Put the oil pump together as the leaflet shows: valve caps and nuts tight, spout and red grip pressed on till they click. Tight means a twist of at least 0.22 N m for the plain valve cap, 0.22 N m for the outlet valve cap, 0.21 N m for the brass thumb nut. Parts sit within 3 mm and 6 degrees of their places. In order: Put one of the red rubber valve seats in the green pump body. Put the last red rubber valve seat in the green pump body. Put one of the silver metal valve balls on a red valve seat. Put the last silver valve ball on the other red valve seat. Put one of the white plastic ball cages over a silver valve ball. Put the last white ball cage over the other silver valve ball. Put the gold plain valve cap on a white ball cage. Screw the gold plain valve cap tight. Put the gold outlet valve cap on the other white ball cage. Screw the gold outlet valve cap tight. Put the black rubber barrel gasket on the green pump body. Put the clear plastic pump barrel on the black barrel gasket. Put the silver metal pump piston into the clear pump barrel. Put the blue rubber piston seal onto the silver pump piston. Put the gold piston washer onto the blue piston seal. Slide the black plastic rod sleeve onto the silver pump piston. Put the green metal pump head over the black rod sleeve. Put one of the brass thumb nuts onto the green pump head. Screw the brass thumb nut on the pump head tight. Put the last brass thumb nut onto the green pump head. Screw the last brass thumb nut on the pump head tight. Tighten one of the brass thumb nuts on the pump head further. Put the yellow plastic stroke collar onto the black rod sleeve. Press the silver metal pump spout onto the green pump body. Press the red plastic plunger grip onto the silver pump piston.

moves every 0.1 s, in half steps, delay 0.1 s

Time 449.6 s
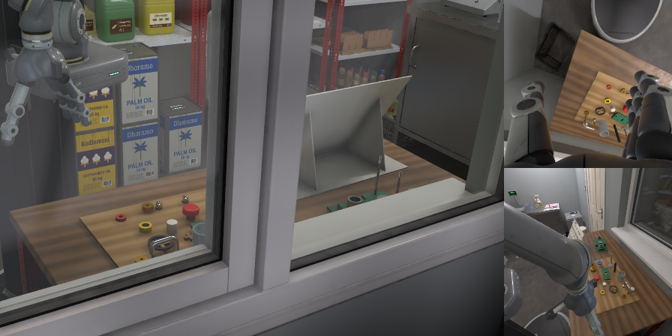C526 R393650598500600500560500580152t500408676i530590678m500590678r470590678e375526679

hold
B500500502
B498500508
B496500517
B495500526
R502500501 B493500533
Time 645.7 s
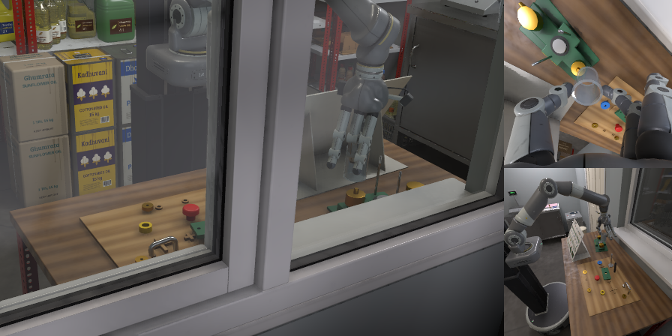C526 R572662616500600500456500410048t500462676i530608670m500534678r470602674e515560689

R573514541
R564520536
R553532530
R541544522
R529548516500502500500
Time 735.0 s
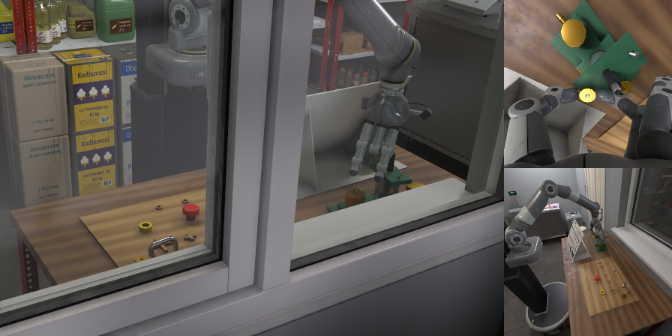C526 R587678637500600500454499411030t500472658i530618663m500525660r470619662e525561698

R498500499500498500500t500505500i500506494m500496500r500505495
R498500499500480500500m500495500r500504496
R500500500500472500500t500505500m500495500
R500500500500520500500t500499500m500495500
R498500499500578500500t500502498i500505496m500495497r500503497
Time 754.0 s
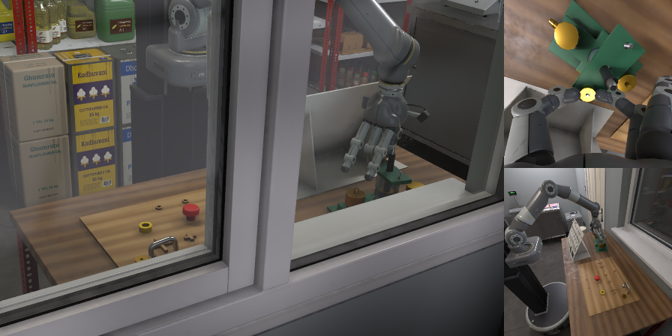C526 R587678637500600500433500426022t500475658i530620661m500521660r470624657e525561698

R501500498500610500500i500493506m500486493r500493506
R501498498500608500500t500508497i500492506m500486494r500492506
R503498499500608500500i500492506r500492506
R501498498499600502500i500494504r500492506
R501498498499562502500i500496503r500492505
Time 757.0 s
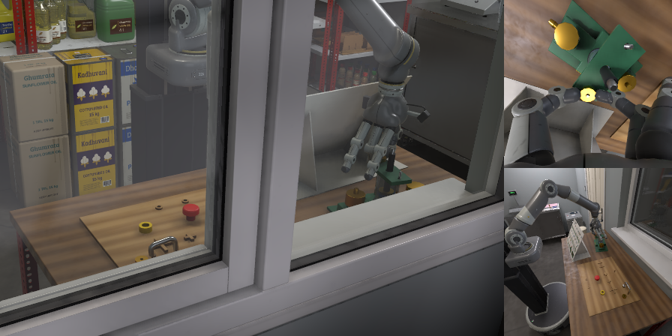C526 R587679637500600500425500434022t500476658i530623658m500521660r470622659e526561699

R500498500500610500500i500492507m500487494r500492506
R500498500500608500500t500509496i500492506m500486494r500492506
R501498498500608500500i500492506r500492506
R501498498500600500500i500492506r500492505
R501498498500562500500i500492505r500492505
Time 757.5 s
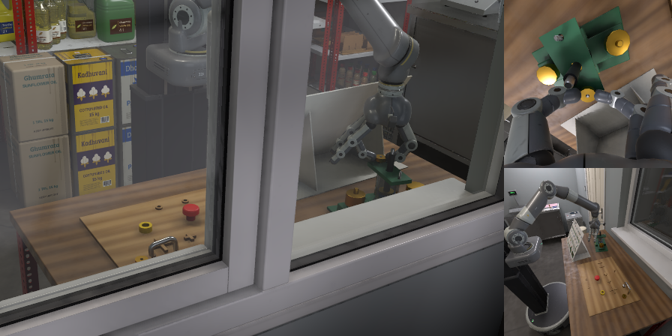C526 R587679637500600500405500530020t500477657i530612668m500520660r470611668e533564707

Rr500492505
Ri500497502r500492505
Ri500495502r500492505
R501498498500502500500t500506497i500496502m500489495r500496502
R501498498500520500500t500502499i500499500m500496498r500502499
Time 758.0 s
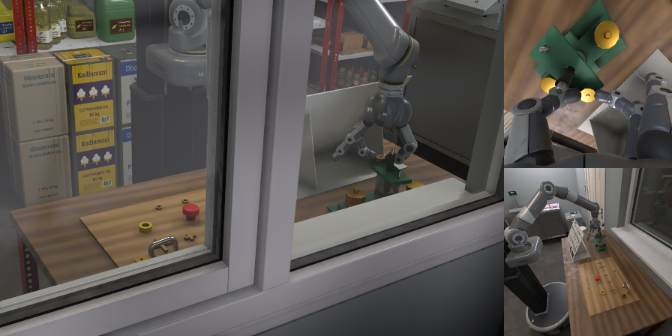C526 R587679637500600500408500540020t500477657i530602673m500520660r470599675e534564707

R501498498500526500500t500499500i500503498m500501500r500505497
R501500498500478500500t500498500m500502500
R498500499500422500500t500496500i500502499m500502500
R498500499500396500500m500502500
R500500500500390500500t500497500e470490469
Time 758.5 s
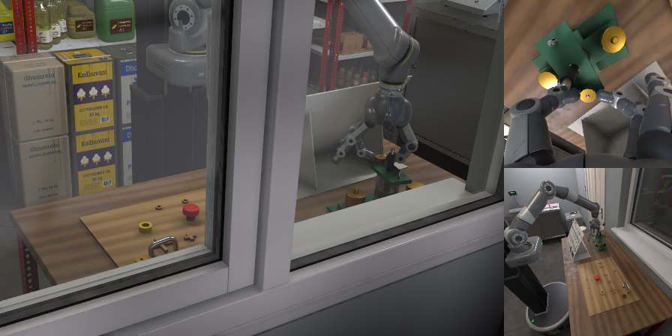C526 R587679637500600500401500513026t500474658i530605671m500524661r470604672e533564706

R501500503500390500500t500498500
R500500500500392500500t500499500i500505497r500506496
R500500500500392500500i500512492r500513491
R500500500500400500500i500514490r500516489
R498498499500438500500i500512490r500513491
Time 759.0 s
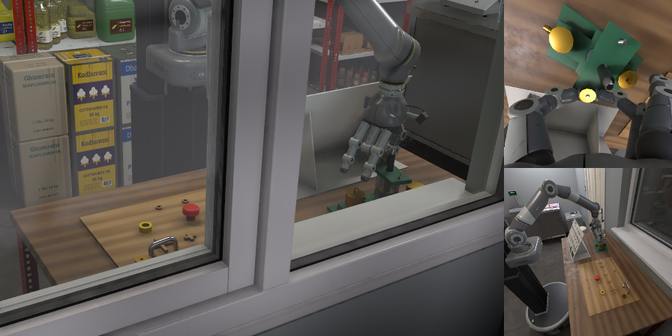C526 R587679637500600500446499416029t500472657i530615665m500525661r470615665e525561698

Ri500508493r500508493
Ri500505495r500504496
Ri500503497r500503497
R500502500502496501500t500504500i500502498m500495499
R500500500500480500500t500505500
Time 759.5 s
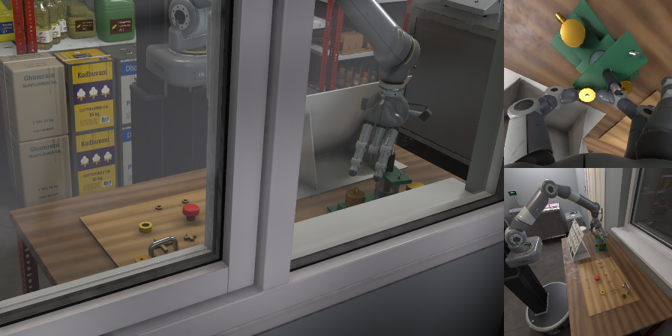C526 R587679637500600500455500410028t500473657i530624657m500524660r470621661e524562697

R500500500500472500500m500495500r500504496
R500500500500520500500t500499500m500499500
R500500500500580500500t500501499i500499501m500495498r500502498
R500500500500604500500t500505497i500497503m500490494r500499501
R500500500500608500500t500509496i500494505m500486492r500495504
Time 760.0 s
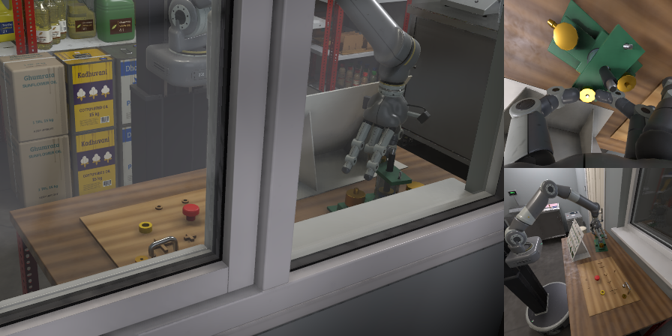C526 R587679637500600500425500434022t500475657i530623658m500520660r470620661e527562699

R500498500500608500500i500492506r500493505
R500498500500608500500t500509497i500492506m500486494r500492506
R500498500498608499500t500508497i500492506r500492506
R500498500498600499500i500492505r500492505
R500498500500562500500i500492505r500495503
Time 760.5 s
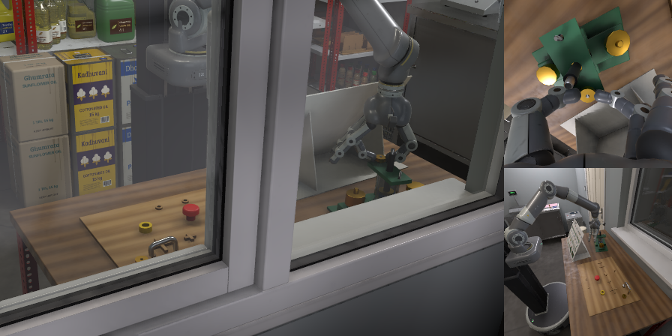C526 R587679637501600500404501529021t500476657i530612666m500520660r470609670e533564707

Ri500492505
R501498498499502502500i500493504r500496502
Ri500493504r500495503
Ri500494504r500495503
R501498498500502500500t500506497i500497502m500489495
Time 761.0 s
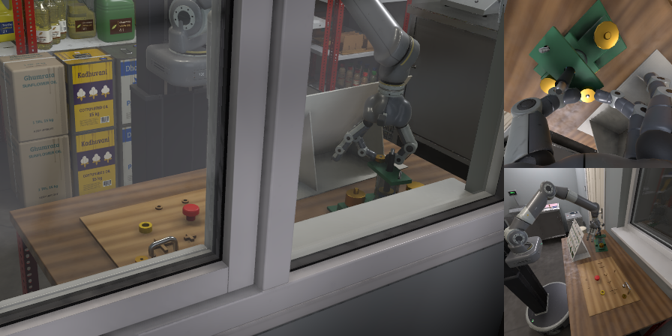C526 R587679637500600500408500539021t500476657i530601673m500520660r470602673e534564708

R500498500500520500500t500502499i500501499m500496498r500501499e499500497
R500498500500528500500t500499500i500503498m500501500r500503498
R501500498500480500500t500498500m500502500
R500500500500422500500t500496500m500503500
R498500499500394500500i500501499
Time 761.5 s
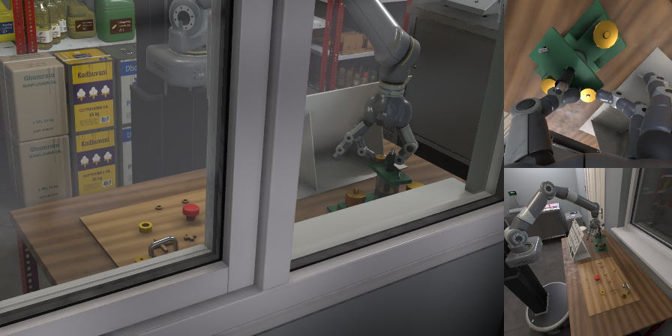C526 R587679637500600500403500523026t500474658i530603672m500523661r470604672e532564706

R498500499500390500500t500498500
R500500500502392501500
R500498500502392501500i500504498m500501500r500504498
R500500500501392498500i500513493r500512492
R500500500501400498500i500515491r500514490
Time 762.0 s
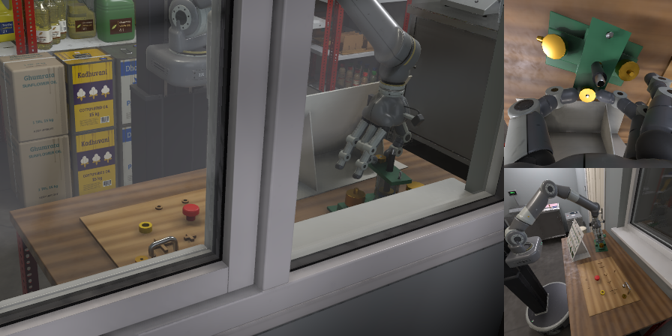C526 R587679637500600500424500434029t500472657i530605670m500525661r470606671e527562700

R500500500500438500500i500514490r500513491
R500500500i500509493r500510492
Ri500506495r500507494
Ri500504497
R500500500500496500500t500504500i500502498m500495499
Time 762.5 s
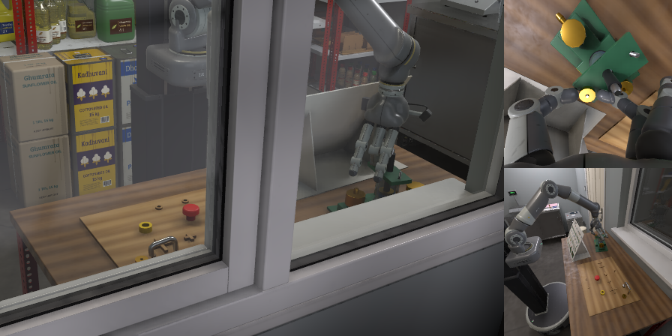C526 R587679637500600500454500411030t500472657i530624658m500525661r470623658e524561697

R500500500500480500500t500505500
R500500500500472500500m500495500
R498500499500520500500t500499500m500499500
R498500499500580500500t500501499i500503498m500495498r500498502
R500500500500604500500t500505497i500499500m500490495r500493506
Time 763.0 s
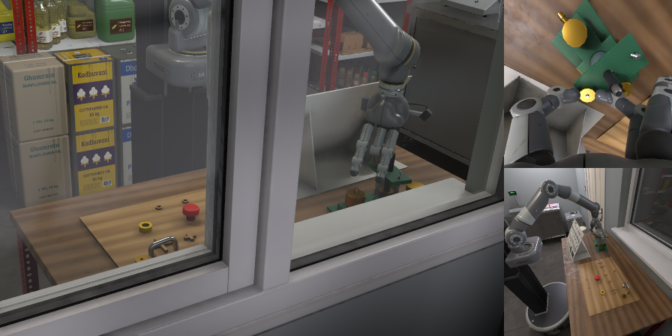C526 R587679637500600500440500420024t500474658i530621661m500521660r470624657e525562698

R500500500500608500500t500509496i500495504m500486493
R500500500500610500500t500508496i500492506r500492506
R500498500500608500500t500509497i500492506m500486494r500492506
R500498500500608500500i500492506r500492506
R501498498500600500500i500492505r500492505
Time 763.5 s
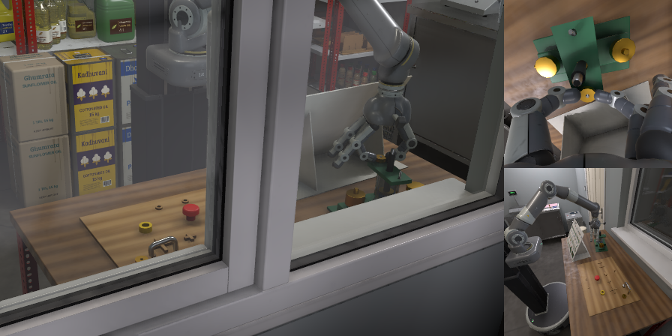C526 R587679637500600500401500512020t500476657i530612667m500520660r470613666e532563705

R501498498500562500500t500508496i500492505m500486493r500492505e511504510
Ri500492505r500492505
Ri500492505r500492505
Rr500492504
R501500498499502502500t500506497i500497501m500489494r500496502
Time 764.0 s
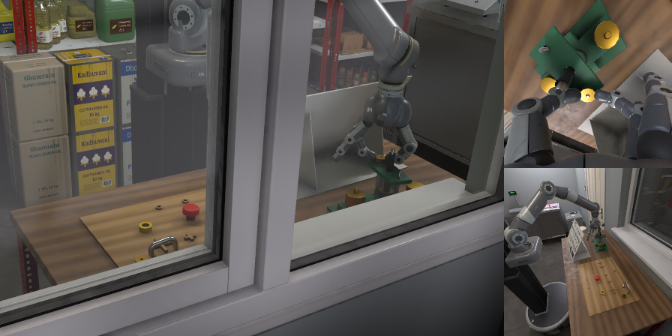C526 R587679637500600500408500539020t500477657i530602674m500520660r470602673e533564707

R501500498500520500500t500502499i500502499m500496498r500502499
R500498500500526500500t500499500i500504497m500501500r500506497
R500500500500478500500t500497500i500504498m500501500
R500500500500422500500t500496500m500502500
R499500497500396500500m500502500
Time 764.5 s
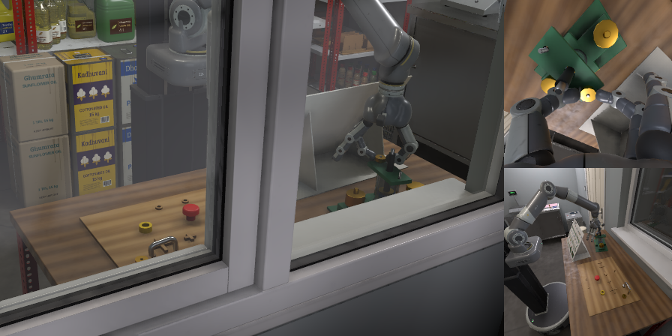C526 R587679637500600500403500523025t500474657i530604672m500523661r470604672e533564706

R499500497500390500500m500502500
R500500500500390500500t500499500
R499500502500392500500i500502498m500501500r500503498
R499500502500392500500i500511493r500511493
R500500500500400500500i500515490r500515490
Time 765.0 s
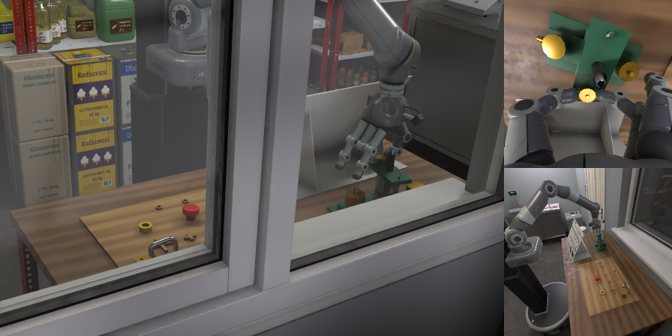C526 R587679637500600500432499427029t500472657i530607670m500525661r470608670e526562699

R500500500502438501500i500515489r500514489
Ri500510492r500510492
hold
R500500500501502498500i500505496
Ri500504497r500503497
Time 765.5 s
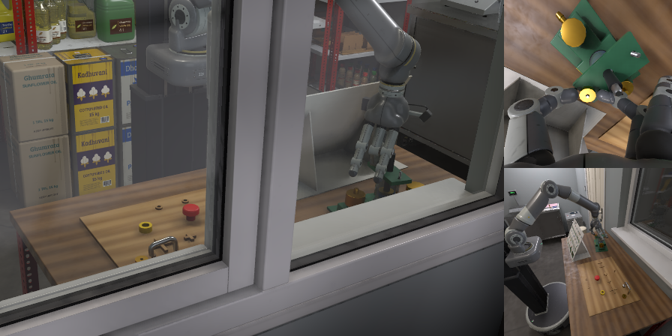C526 R587679637500600500454500411029t500472657i530622660m500525661r470622659e525562697

Rr500502498
R500500500500496500500t500504500m500495499
R500500500500480500500t500505500m500494499
R500498500500472500500
R500498500500520500500t500499500m500499500
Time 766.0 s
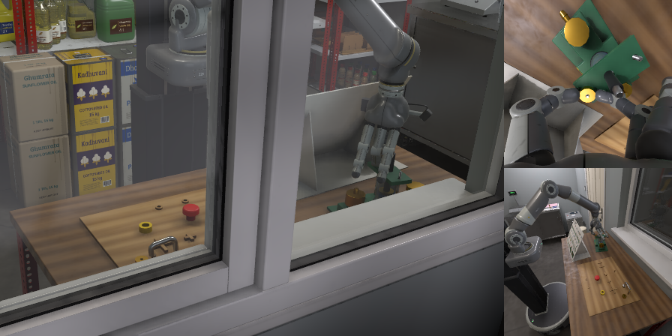C526 R587679637500600500465500406023t500475658i530624657m500521660r470622660e524561696

R498500499500578500500t500501499i500498502m500495498r500502498
R500500500500604500500t500505497i500493506m500490495r500498502
R500500500500608500500t500509496m500486493r500494505e520504521
R500500500500608500500i500492506r500492507
R500498500499608502500t500509497i500492506m500486494r500492506
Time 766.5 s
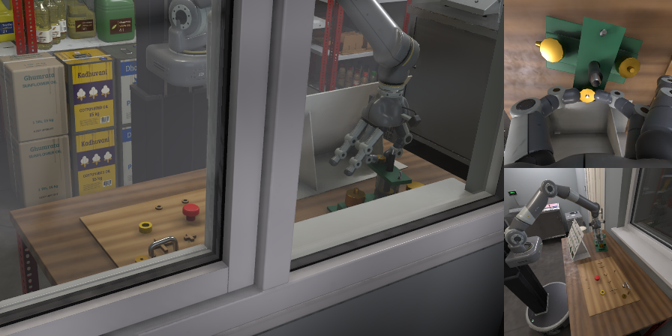C526 R587679637500600501405501470021t500476657i530618663m500520659r470616664e529562702

R500498500499608502500i500492506r500493505
R502500501500602500500i500492505r500494504
R500500500500562500500i500492505m500485493r500494504
R501500498500520500500i500492505r500495503
Ri500492505r500496502
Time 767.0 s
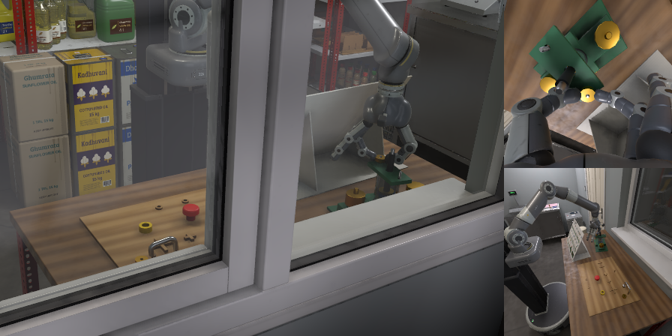C526 R587679637500600501408500539020t500477657i530606671m500520660r470607671e534564707

Ri500492504
R500500500499502502500t500506497i500496502m500488495r500498501
R500500500499520502500t500502499i500502499m500496498r500501500
R501500498500528500500t500499500i500506497m500501500r500502499
R500500500500478500500t500498500m500502500
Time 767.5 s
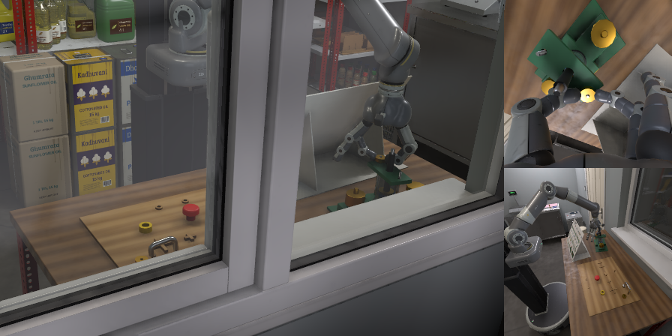C526 R587679637500600500413500550022t500476657i530602673m500522661r470605672e535565708

R500500500500420500500t500496500m500502500
R500500500500396500500m500502500
R501500498500392500500
R500500500500392500500t500499500m500501499
R500500500501392498500i500505497m500501499r500504497
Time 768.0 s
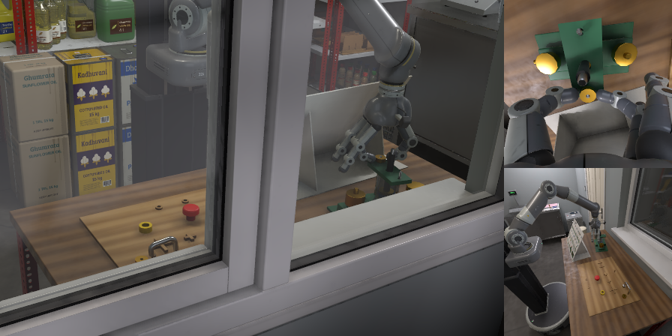C526 R587679637500600500408499461028t500473657i530604672m500524660r470606671e529562702

R498500499501392498500i500512492r500511492
R498500499500400500500i500515490m500501500r500514490e472496470
R499500502500438500500i500513490r500513490
Ri500508493
R499500502502498501500i500505495r500505496
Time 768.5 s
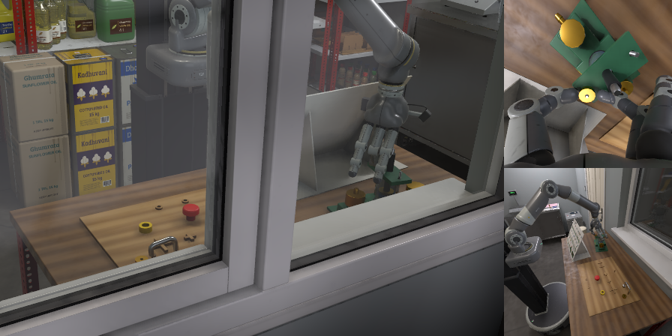C526 R587679637500600500454500411030t500472657i530620661m500525660r470621660e524561696

R500500500i500504497r500503497
Ri500503498r500502498
R498500499500498500500t500504500m500496500
R500500500500480500500t500505500m500495500
R500500500500472500500
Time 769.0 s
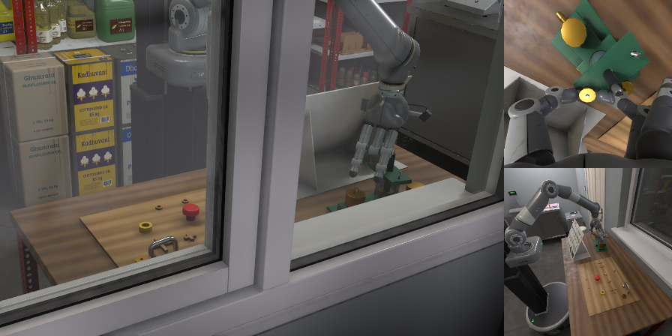C526 R587679637500600500457500410027t500474657i530625657m500524660r470620661e524562696

R500500500500520500500t500499500m500495500
R498500499500578500500t500500499m500497499
R500500500500604500500t500504498i500497503m500492496r500501499
R502500501500610500500t500508496i500493506m500488493r500497503
R502500501500608500500t500508496i500491508m500488493r500494505
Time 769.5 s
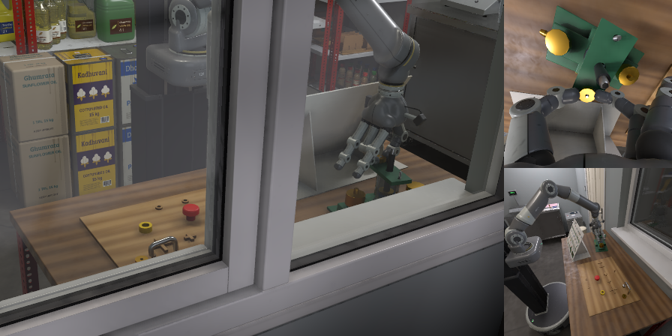C526 R587679637500600501413500451021t500475657i530622660m500520659r470618663e528562700

R500498500500608500500t500509497i500492506m500487494r500493505
R500498500499608502500i500492506r500493505
R501498498499600502500i500493505r500494504
R501498498498562499500m500486494r500494504
R501498498498520499500r500494504
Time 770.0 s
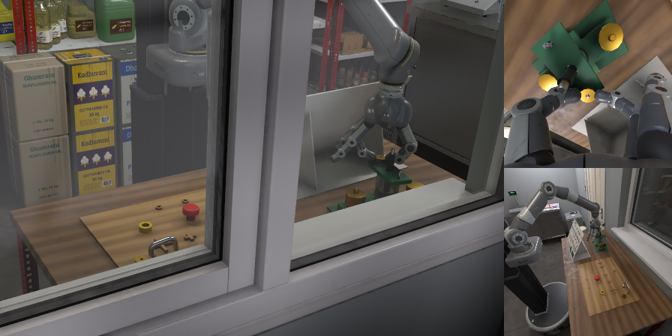C526 R587679637500600500407500538020t500477657i530607671m500520660r470609669e533564707

hold
hold
R500498500500518500500t500504499i500501499m500492497
R500500500500528500500t500499500i500501500m500499500r500502499
R501500498500480500500t500498500m500501500
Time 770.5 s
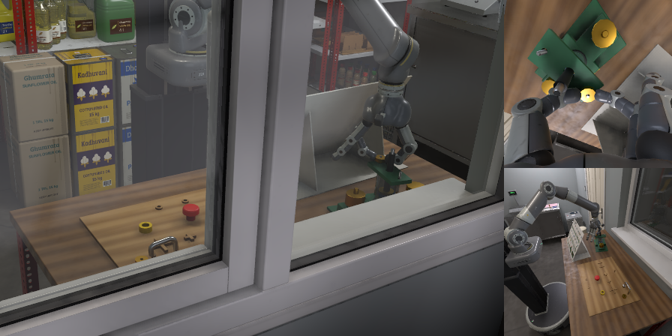C526 R587679637500600500413500549021t500476658i530604673m500521661r470605672e534564708

R501500498500422500500t500497500m500502500
R499500497500396500500t500497499i500501499m500503499
R498500499500390500500i500498501m500502499
R499500502500390500500t500498499i500497502
R499500502500392500500t500499500i500499501m500501500r500501499
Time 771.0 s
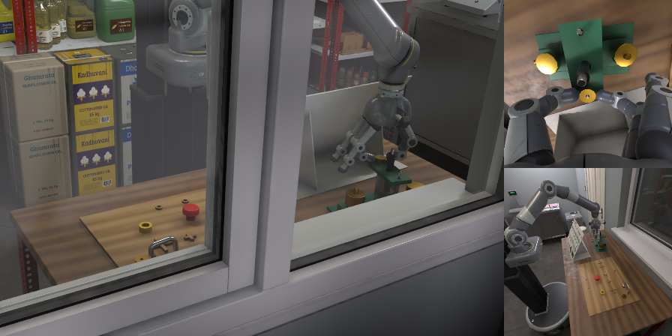C526 R587679637500600500404500471028t500473657i530605672m500525660r470607671e530563703

R500500500500392500500i500510493r500505496
R500500500500400500500t500500501i500513491r500514489
R500500500502438501500r500516488
Ri500511491r500512491
Rr500507494
